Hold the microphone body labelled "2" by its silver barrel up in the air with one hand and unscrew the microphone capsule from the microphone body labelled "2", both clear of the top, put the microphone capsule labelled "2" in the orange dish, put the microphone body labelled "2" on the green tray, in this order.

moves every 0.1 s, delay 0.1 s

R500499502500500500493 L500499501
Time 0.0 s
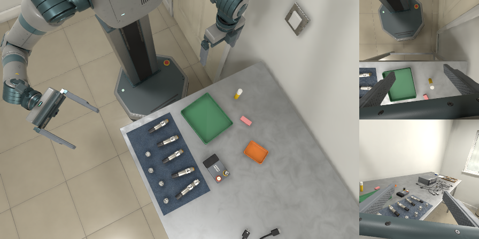C575 R421683289588508454454498411128e325713388 L534697367500600500582500557128e567564410

R508504497500498503500 L487504496e500507486
R521512489499495509492 L468511486e499518466
R534521480499492514500 L450518475e498532446
R544529472499489519492 L441521465500500500486e499544436
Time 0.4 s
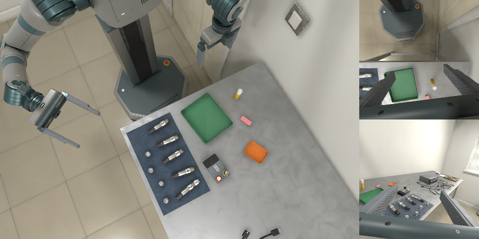C575 R423684289589510455455496411112e324713385 L531698366500600500582500557128e567566407

R549533469499488521500 L444518453498504503500e503548443
R552534469498486522491 L454512443495510508486
R552533471498486522500 L466507436493515511500
R551531473498485521500 L475503434491518513500
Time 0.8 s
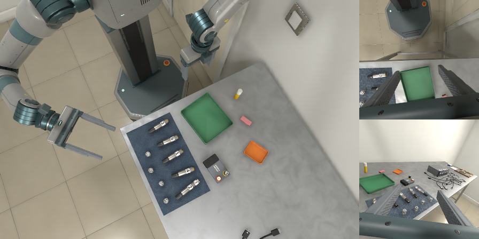C575 R437694279590528466468488406095e320705358 L514704352499600500584501554100e567579389

R546530474499486520492e513445404 L480502437491519513486
R539527476499487518500e516447416 L484501443491517512500
R532524477499489516500 L487501450491515510500
R529522479499490514492e536492447 L489500455491514509487
